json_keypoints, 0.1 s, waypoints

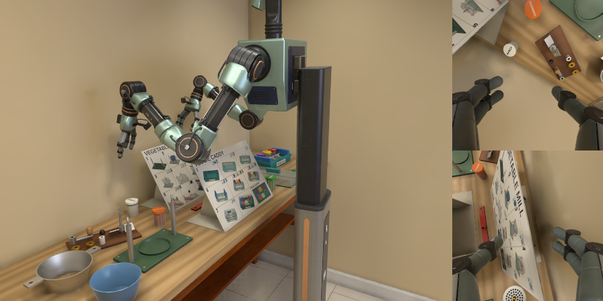R 564 -152 1179, 17 44 -88, 96 -28 4, 72, tips 0 -45 145, 12 43 147, -12 44 147. L 540 325 1185, 31 -2 -95, -35 93 -13, 71, tips 0 44 145, 12 -44 147, -12 -44 147. Base. Camera -384 1335 1520, 42 -87 -26, -90 -43 -3
{"right": {"points": [543.9, -205.1, 1285.3, 520.2, -139.6, 1177.4, 607.9, -165.4, 1181.3], "thumb": [0.0, -45.0, 145.4], "index": [11.5, 43.5, 146.6], "middle": [-11.5, 43.9, 146.6]}, "left": {"points": [503.1, 327.7, 1299.3, 523.8, 367.8, 1179.1, 555.6, 283.1, 1191.0], "thumb": [0.0, 44.5, 145.2], "index": [11.5, -43.8, 146.8], "middle": [-11.5, -43.9, 146.8]}, "base": [0.0, 0.0, 0.000]}

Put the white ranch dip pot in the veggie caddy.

{"right": {"points": [540.5, -204.5, 1287.2, 516.9, -138.8, 1179.2, 605.2, -165.5, 1183.2], "thumb": [0.0, -45.8, 145.4], "index": [11.5, 43.8, 146.6], "middle": [-11.5, 44.2, 146.6]}, "left": {"points": [500.0, 328.0, 1300.4, 520.8, 368.6, 1180.3, 552.8, 283.4, 1192.1], "thumb": [0.0, 44.8, 145.2], "index": [11.5, -44.1, 146.8], "middle": [-11.5, -44.2, 146.9]}, "base": [1.4, 58.6, 0.108]}
